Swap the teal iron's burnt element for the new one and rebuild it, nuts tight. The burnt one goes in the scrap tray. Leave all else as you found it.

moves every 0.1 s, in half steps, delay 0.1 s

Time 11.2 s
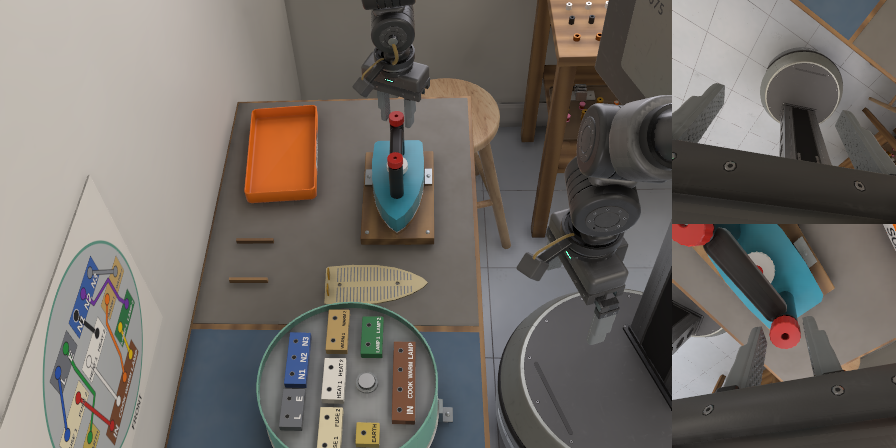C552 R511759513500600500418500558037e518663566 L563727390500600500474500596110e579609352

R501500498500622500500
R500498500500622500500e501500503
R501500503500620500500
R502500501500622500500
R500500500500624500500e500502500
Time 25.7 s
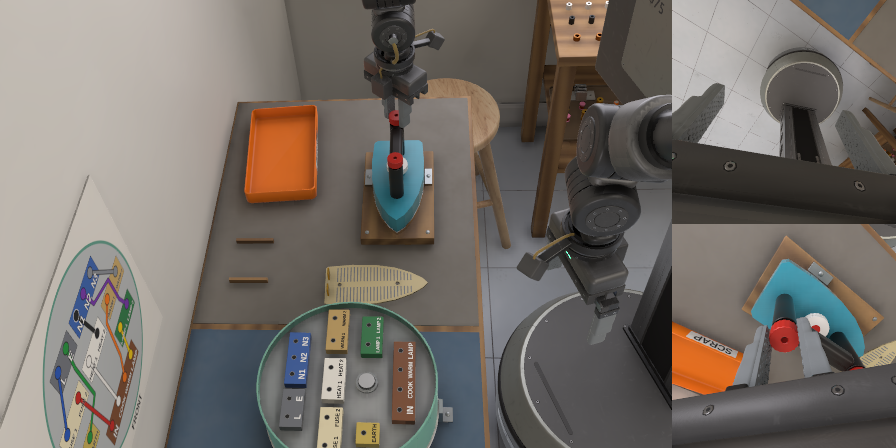C552 R510759513500600500577501436027e518666567 L563727390500600500474500596110e579609352

R503500499500376500500
R503500497500376500500e500496500
R503500497501376498500
R505500498501376498500
R505500498500374500500e500494500
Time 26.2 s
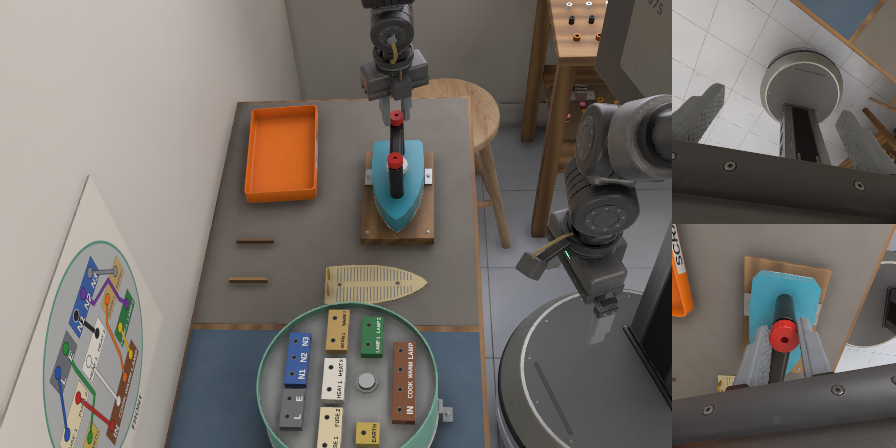C552 R510759513500600500591500540027e518664567 L562727390500600500474500596110e579609352

R505500498500374500500
R507500498501378498500
R507500498501378498500
R507500498501376498500e498494495
R508500501501376498500
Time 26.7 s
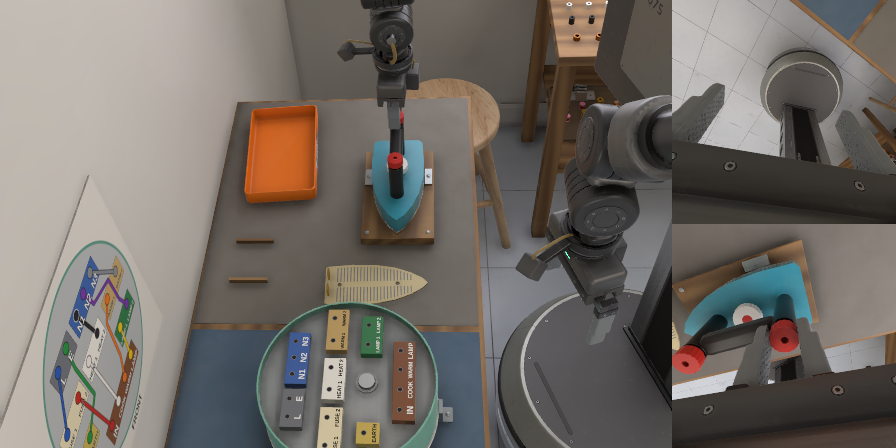C552 R510759512499600500502500600026e518664567 L562727390500600500474500596110e579609352

R508500501501378498500
R508500503501376498500e499494496
R508500503500376500500
R508500503502376501500
R505500504503376499500
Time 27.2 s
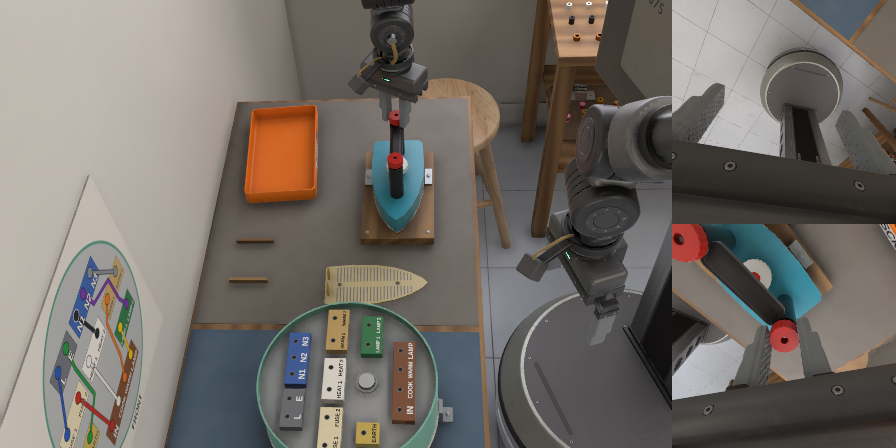C552 R510758512499600499411500546026e518662566 L562727389500600500474500596110e579609352

R505500504503376499500e498492493
R505500504502378501500
R505500504503378499500
R502500505502378501500
R503500503502374501500e499492497
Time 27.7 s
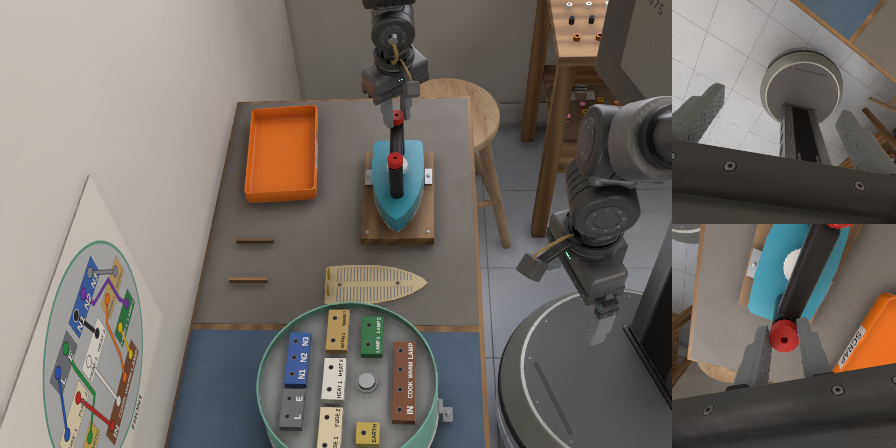C552 R510758512500600500420500440026e518661566 L562727389500600500474500596110e579609352

R501500503502384501500
R501500503500428500500
R501500503500474500500
hold
hold
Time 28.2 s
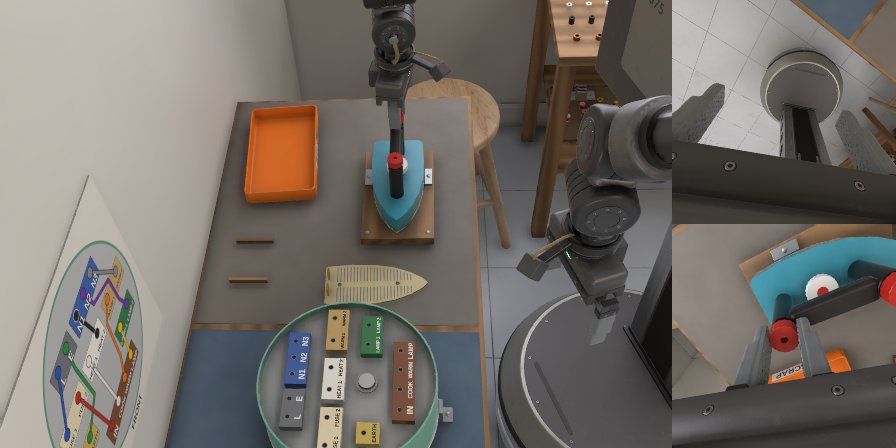C552 R511758512500600500475500403026e518661566 L563727389500600500474500596110e579609352

R501500503500502500511
R501500503500512500500
R500498500500550500500
R500498500500592500500e499498496
R500500500500612500500
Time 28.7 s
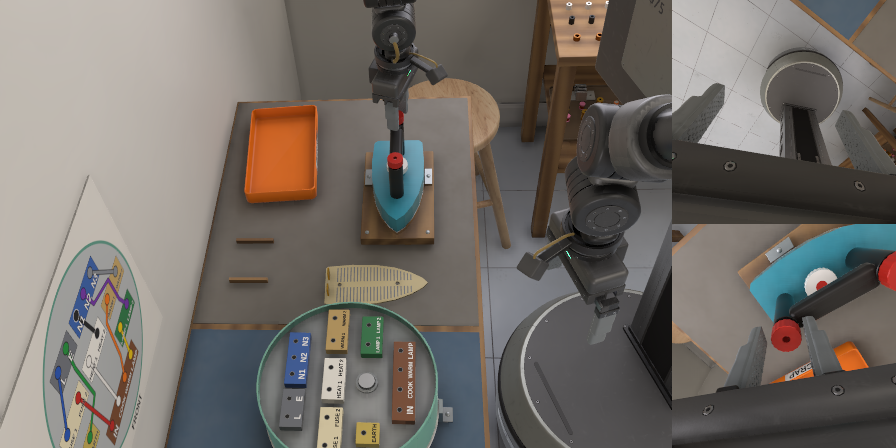C552 R511758512500600500452500412037e518661566 L563727390500600500474500596110e579609352

R500500500500614500500
R500500500500616500500
R500500500500616500500e499500497
R500500500500618500500
R500500500500618500500
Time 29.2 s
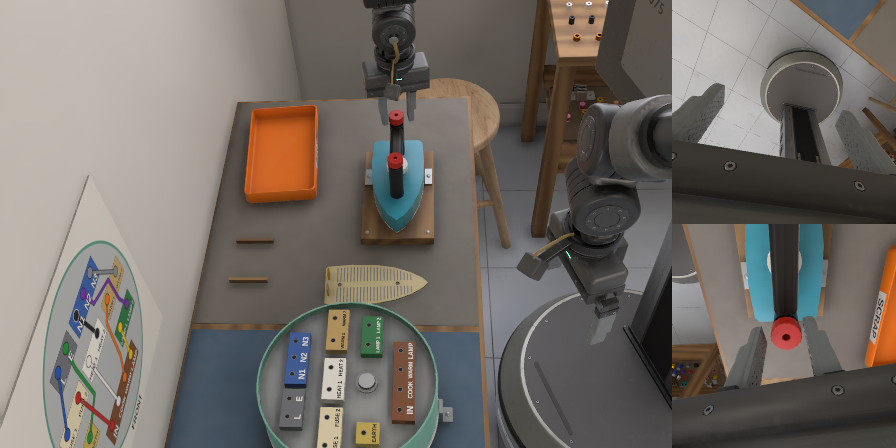C552 R511758513500600500400500498037e518662566 L563727390500600500474500596110e579609352

R500500500500616500500
R500500500500616500500e500502500
R500500500500614500500
R501498498500616500500
R501500498500616500500e499502497
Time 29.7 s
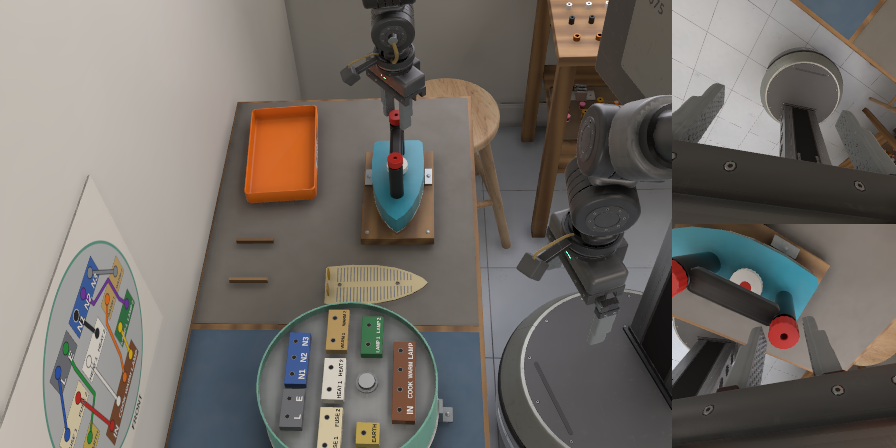C552 R511758513500600500449500586037e518663566 L563727390500600500474500596110e579609352

R500500500500618500500
R499500502500616500500
R502500501500610500478e501502503
R500500500500572500500
R500498500500522500500
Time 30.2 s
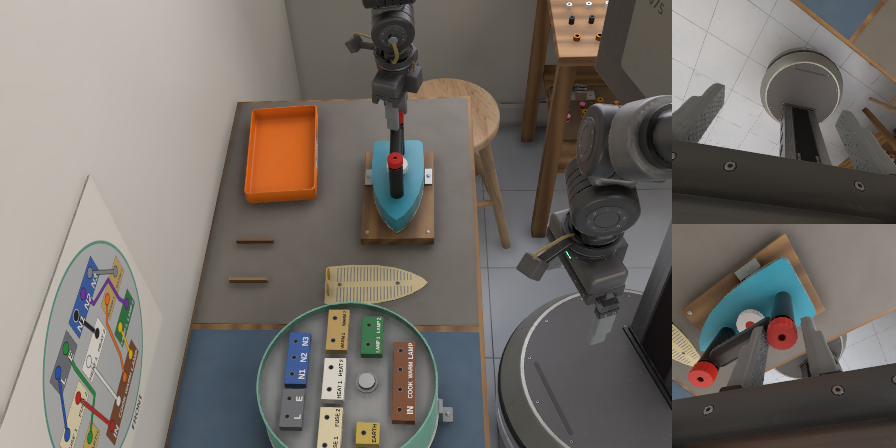C552 R511758512500600499546501589028e518664567 L563727390500600500474500596110e579609352

R501498503502460501500
R501498503502410501500
R499498502500386500500e499492496
R499496502500380500500
R500496500502384501500
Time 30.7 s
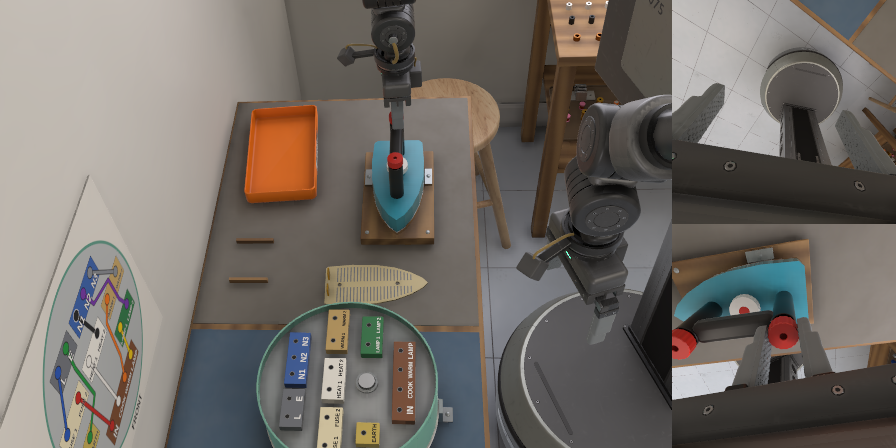C552 R511758512500600500489500599027e518663567 L563727390500600500474500596110e579609352

R500496500500382500500
R500496500500384500500e501492498
R501496498500382500500
R501494498500382500500
R503494497500382500500e499492497
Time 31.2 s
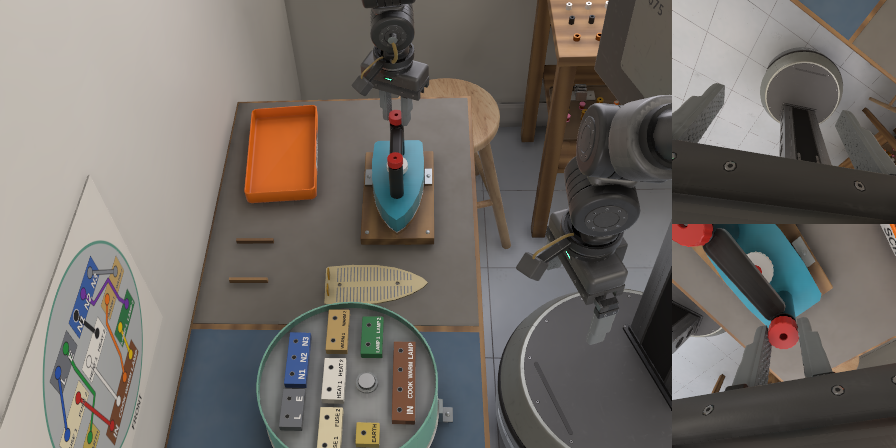C552 R510758513500600500408500538027e518662566 L562727390500600500474500596110e579610352

R503494497500382500500
R503494497500382500500
R505494498500382500500e501492498
R505496498500380500500
R505498498501382498500
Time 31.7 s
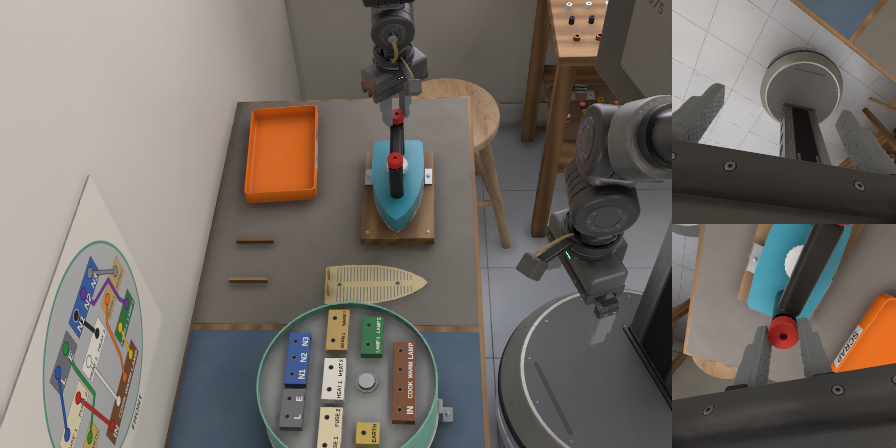C552 R510758513499600500422499437027e518661566 L562727390500600500474500596110e579609352

R505498498501390498500e500494500
R507498498499430497500
hold
R507498498501496498500
hold
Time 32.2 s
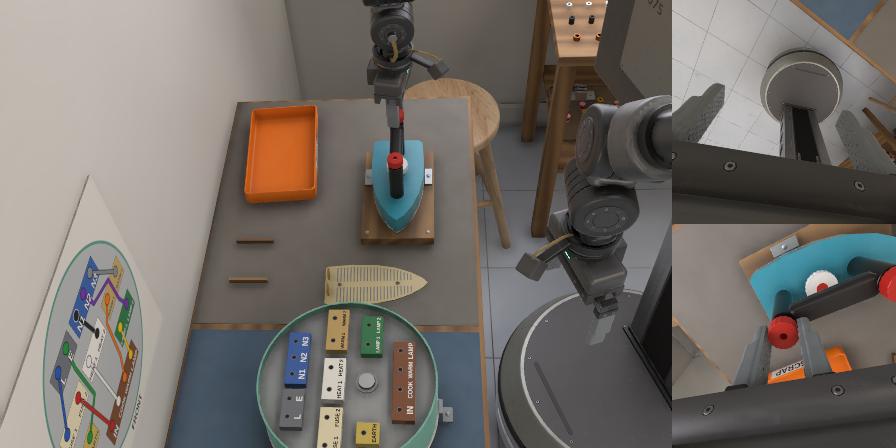C552 R510758513499600500474500403027e518660566 L562727390500600500474500596110e579609352

hold
R507476498499504497500
R509452492499512497500
R516438472500542500500
R520440448500572500500e489454458
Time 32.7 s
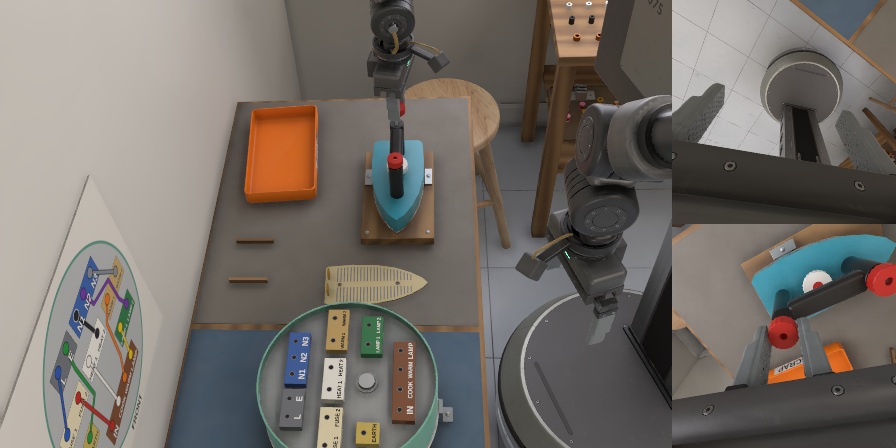C552 R511751511500600500468500405027e519657566 L562727390500600500474500596110e579609352

R523462427500592500500e476464433
R523490413500602500500e466482413
R528512410501608498500e463500403
R528524412498608499500e467512404
R529532415498608499500
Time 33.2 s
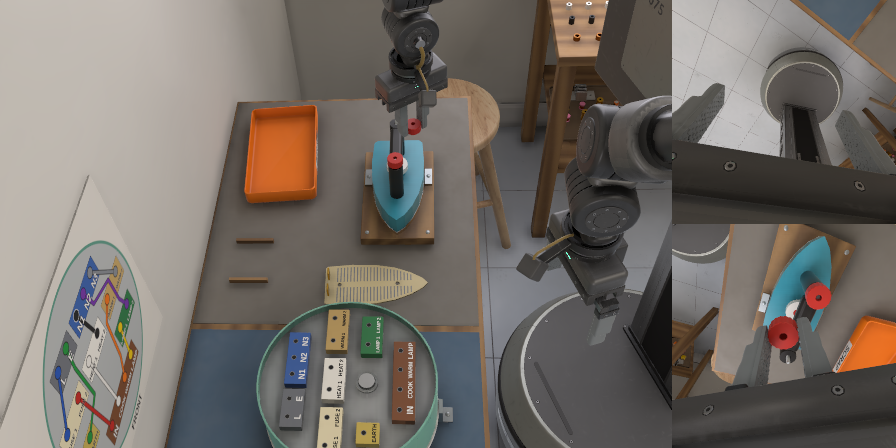C552 R517746491500600501407500463027e512650547 L562727389500600500474500596110e579609352

R528538419498606499500
R525546422499606502500
R523552426499606502500
R523558427500606500500e489550414
R521562433498608499500e495556420
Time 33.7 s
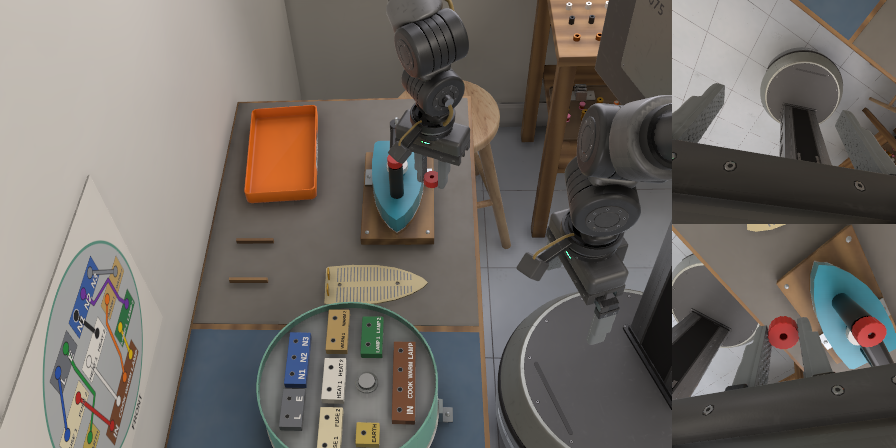C552 R524758470500600500416500555027e506660522 L563727389500600500474500596110e579609352

R521568439499608502500e497562429
R519574445499608502500
R515580455500604500500
R511584461498598499500
R506584475499572502500
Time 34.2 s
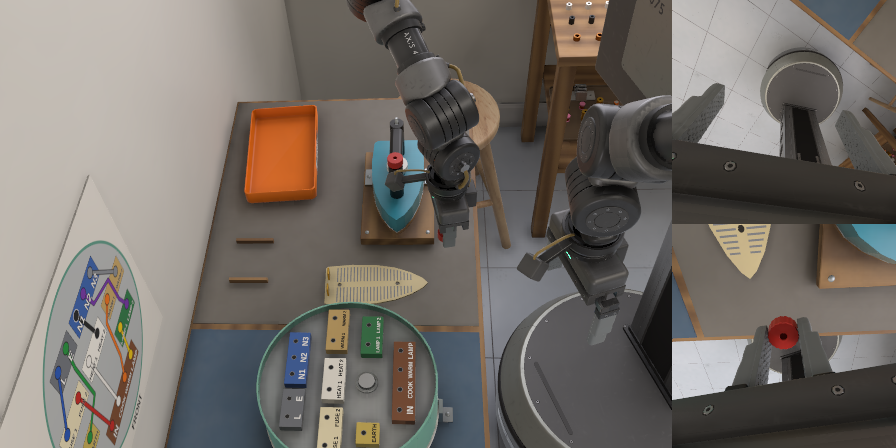C552 R529778455500600501498499600027e505678504 L563727389500600500474500596110e579609352

R504578489499540502500
R503556497499518502500
R500534500
R500522500
R500518500500500500513
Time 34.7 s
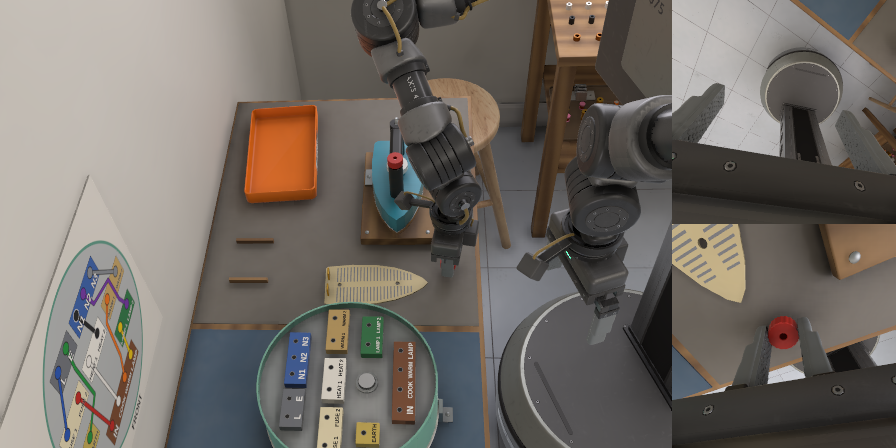C552 R529793453500600500526500597027e508693501 L563727390500600500474500596110e579609352

R500510500
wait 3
R500500500
hold
hold
R500478500500504500500e496480501
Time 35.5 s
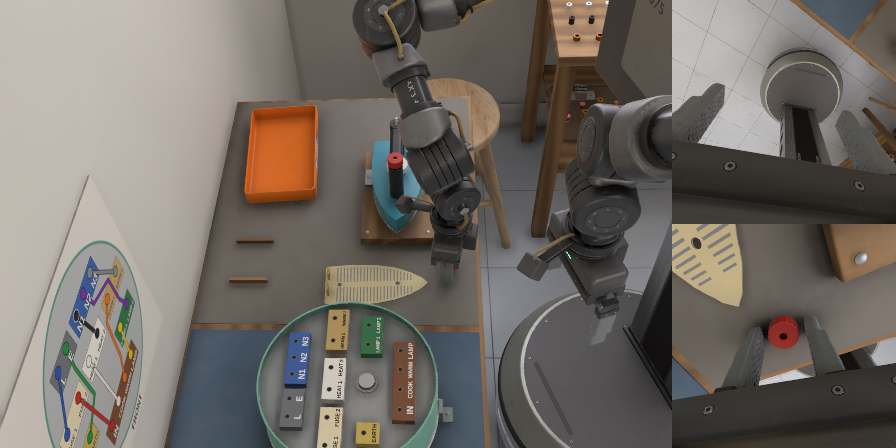C552 R529795453500600500526500597040e508695501 L563727389500600500474500596110e579609352

R499454502500514500500e492464504
R496430505500544500500e489454515
R494420513500574500500e488450523
R489416520500594500500e488434530
R485420526500600500503e490424530 Le500498500
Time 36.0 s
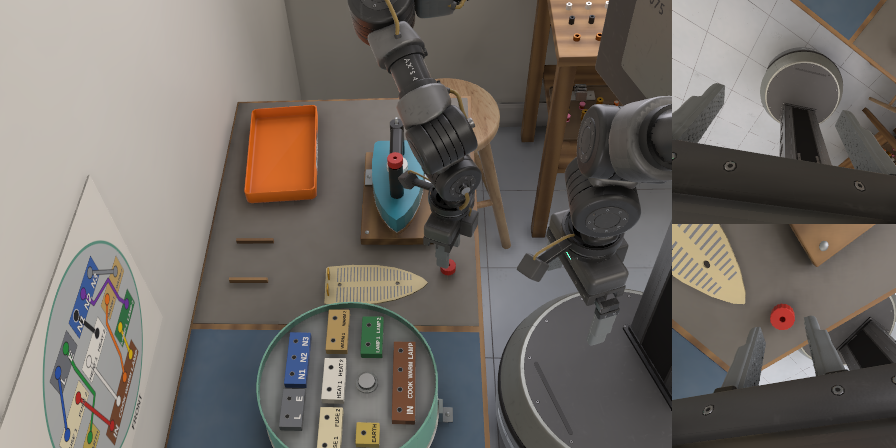C552 R528782454499600500553500585040e506687503 L563727389500600500474500596110e579609352

R478424533500602500500e493424540 Le504500499
R476428540501604498500e497424547
R472430545501604498500e500430557
R469438553501602498500e503446566
R465444558500602500500e505452573
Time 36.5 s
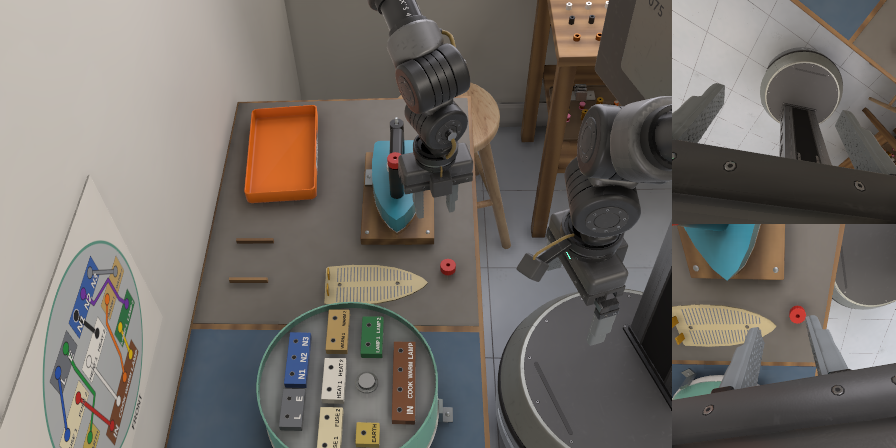C552 R523763463500600500600500508043e505667515 L563727389500600500474500596110e580610352

R462452561500602500500e510448569
R458460566500604500500e514452577
R460470569500600500500
R464492562500580500500
R471516549500556500500
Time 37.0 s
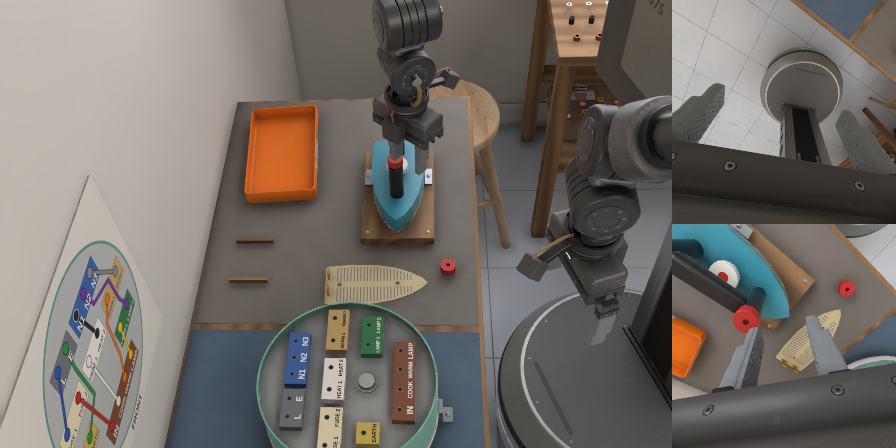C552 R513750480500600500566500425043e508656535 L563727389500600500474500596110e579609352

R481534530501530498500
R492542510500512500500
R498534499
R501522498502500501469
R503510499
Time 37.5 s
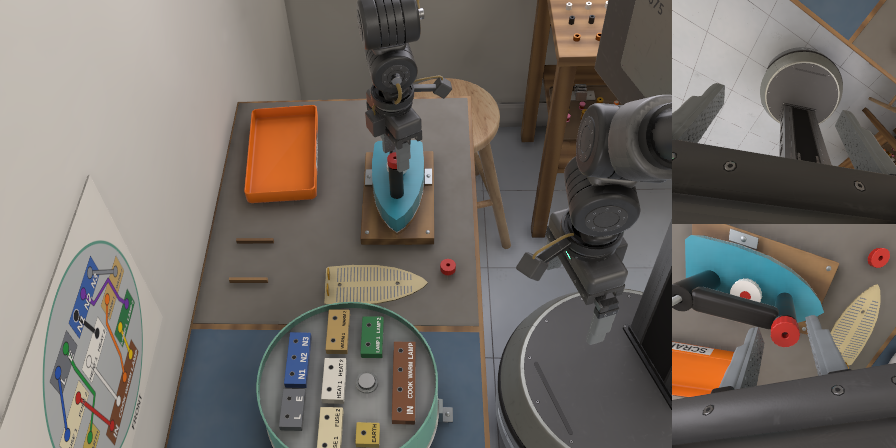C552 R509758487500600500543500410043e508662542 L562727390500600500474500596110e579609352

hold
R500500500
hold
hold
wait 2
R498500499500450500500e500492500
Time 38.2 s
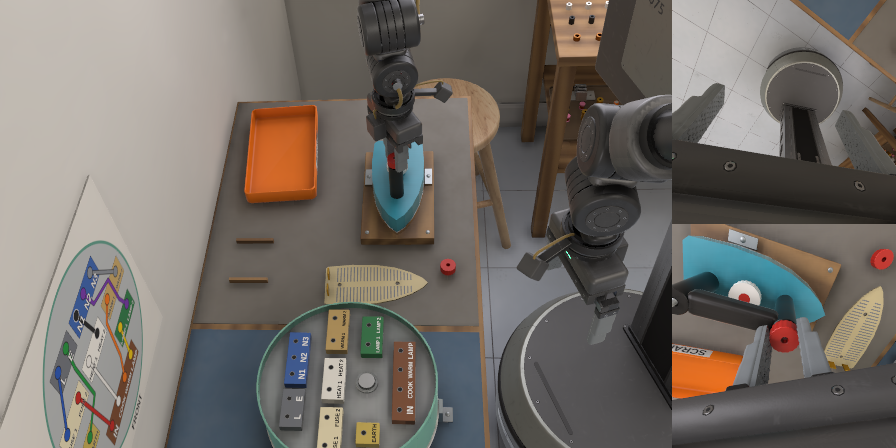C552 R509759487500600501543501410026e508663541 L563727390500600500474500596110e579609352

R498500499500400500500
R501500498500380500500e500488494
R501500498500376500500
R501500496500378500500
R503500497500376500500e501488492
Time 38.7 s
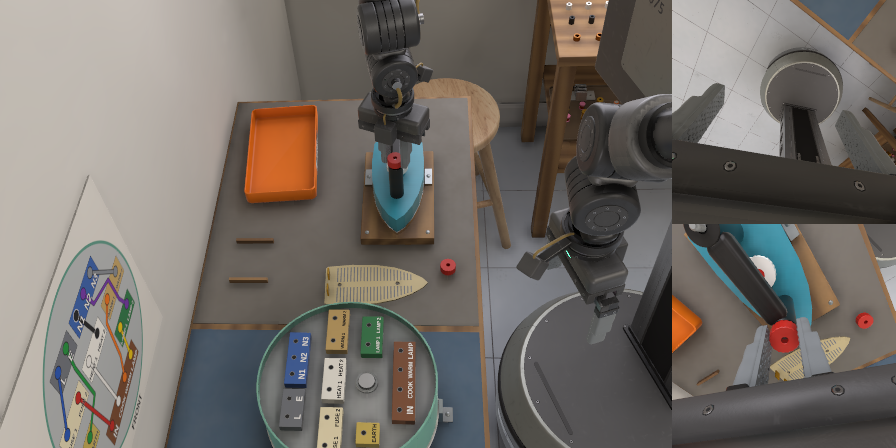C552 R508759487500600501594500466026e508661540 L562727390500600500474500596110e579609352

R504500495498376499500
R506500496501378498500
R506500496501376498500e500488494
R508500496499376497500
R508500496501378498500
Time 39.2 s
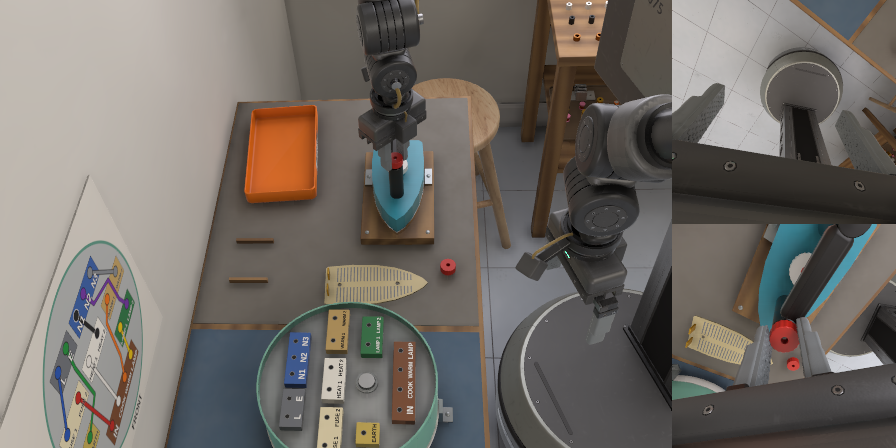C552 R508759487499600500572500570026e508658539 L562727390500600500474500596110e579609352

R509500499501378498500e501488492
R509500499501378498500e501486490
R508500501501378498500e502488494
R508500501501376498500e501490496
R508500503501376498500e501496498
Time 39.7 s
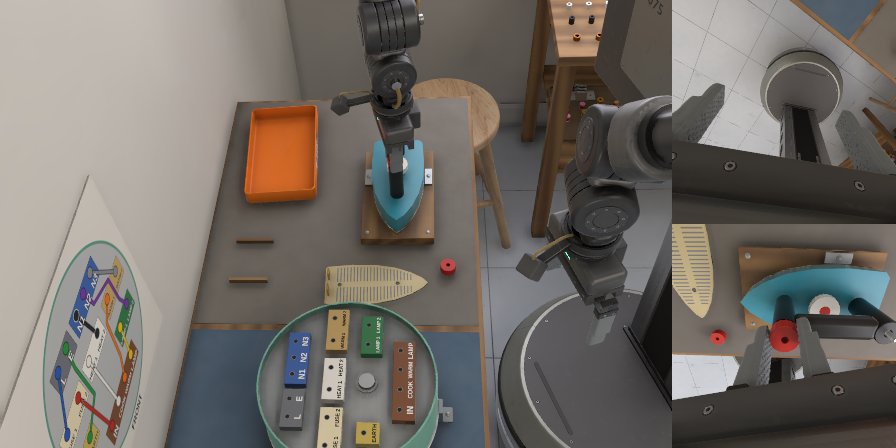C552 R508759486499600500470500595026e508655537 L562727389500600500474500596110e579609352

R508500503503378499500e498508506
R507500504503380499500
R507500504503378499500
R505500504503376499500
R504500506503376499500e501488492
